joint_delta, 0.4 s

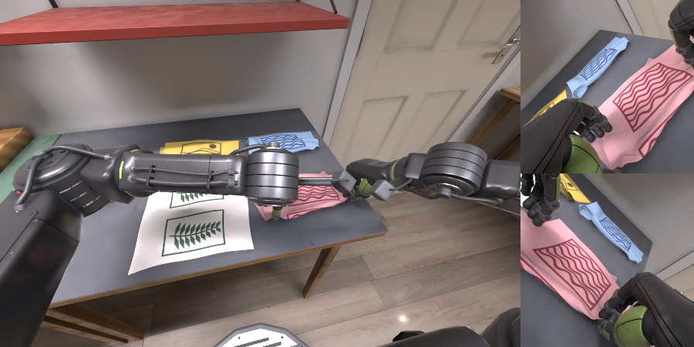R joints 74 94 -74 140 -116 58 -136, 368 -302 23, 6 2 -100, 98 18 6, 0, tips 15 43 123, 18 57 126, 5 54 126, -13 48 122, -28 50 109. L joints 88 2 -84 113 53 -99 92, 374 -112 42, 1 -1 -100, -97 23 -1, 49, tips 15 -15 124, 21 -79 125, 4 -79 125, -13 -79 122, -28 -81 110. Torso joints 272. Base. Head -12 45. Camera 100 -19 423, 69 -14 -71, -21 -98 0

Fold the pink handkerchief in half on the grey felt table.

Rt504527487i502481492m500492495r500501500l500500500 L500500501495500503495502t500501500i500500500m500499500r500500500l500500500 B500500500
